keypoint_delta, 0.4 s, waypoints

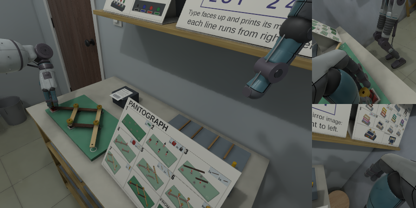R 193 88 174, 0 100 -1, 100 0 7, 119, tips 21 -14 152, 30 130 154, 6 130 155. L -522 541 735, -4 100 -4, -60 1 80, 20, tips 22 -37 153, 34 -76 155, 8 -79 154. Base. Camera 609, 3 58 81, 100 -6 0

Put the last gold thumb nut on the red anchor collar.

R499500499t500500500 L493500498489500474533500527t500502500i499496500m500496500 B500500500
